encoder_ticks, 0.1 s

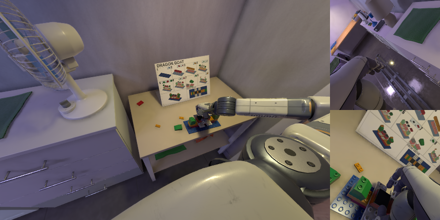R joints 75 103 -105 133 34 -47 70, 373 -424 76, 0 0 -100, 97 -24 0, 24, tips 17 19 106, 16 74 108, 6 43 70, -10 41 60, -22 40 54. L joints -4 143 56 115 124 -115 112, 323 242 522, -5 4 -100, -45 -89 -2, 96, tips 15 12 123, 21 -106 124, 4 -106 125, -13 -107 122, -28 -104 102. Torso joints 631. Base. Head -29 48. Camera 118 -38 601, 58 -33 -74, -49 -87 0
2906,3215,858,3565,2433,1511,2840,24,17,19,106,16,74,108,6,43,70,-10,41,60,-22,40,54,2002,3678,2685,3355,3454,736,3321,96,15,12,123,21,-106,124,4,-106,125,-13,-107,122,-28,-104,102,631,0,0,2048,1715,2596

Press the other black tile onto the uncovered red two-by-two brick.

2911,3183,881,3528,2472,1506,2817,25,17,19,107,16,74,108,6,44,73,-10,41,64,-22,40,59,2001,3678,2685,3355,3454,736,3320,96,15,12,123,21,-106,124,4,-106,125,-13,-107,122,-28,-104,102,631,0,0,2048,1716,2596
